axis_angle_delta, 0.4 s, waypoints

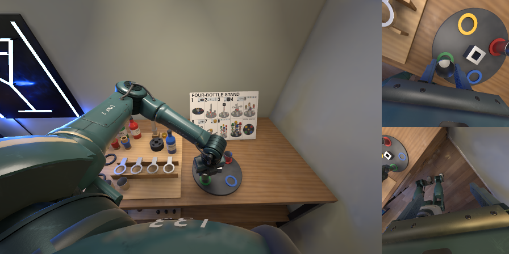R 310 -278 459, 0 0 -100, 0 -100 0, 110. L 395 137 90, 14 13 -98, 71 -70 0, 41. Base. Head 30 40. Camera 103 42 596, 66 38 -64, 50 -87 0

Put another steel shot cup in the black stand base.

right position: 0.0 0.0 0.0
left position: 0.0 0.0 -0.9; rotation: -0.73 0.52 -0.44 0.3; gripper: 3.5
base: 0.0 0.0 0.0
head: -1.0 -0.3
